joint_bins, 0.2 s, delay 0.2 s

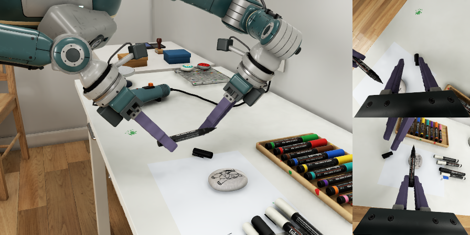R joints 77 9 -104 96 -112 35 -1, 295 152 99, 7 66 -74, 99 5 14, 12. L joints 23 65 -31 96 98 -101 59, 217 272 84, -37 -42 -83, -65 75 -9, 38. Torso joints 518. Camera 856 -41 390, -87 33 -38, 35 94 0

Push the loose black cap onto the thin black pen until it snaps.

128 129 129 124 155 129 75 0 126 123 123 124 122 129 125 122 128
